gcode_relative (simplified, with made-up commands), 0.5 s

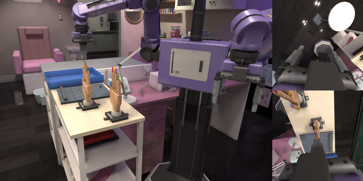R 369 -479 278, 0 0 -100, 86 -50 -1, 1. L 504 248 244, 0 0 -100, 0 -100 0, 94. Base. Camera 1115 268 475, -81 -47 -35, -51 86 2

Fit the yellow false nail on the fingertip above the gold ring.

T1 G91 G1 X-0.1 Y0.0 Z-12.7 A0.0 B-0.5 C0.4 S0.0
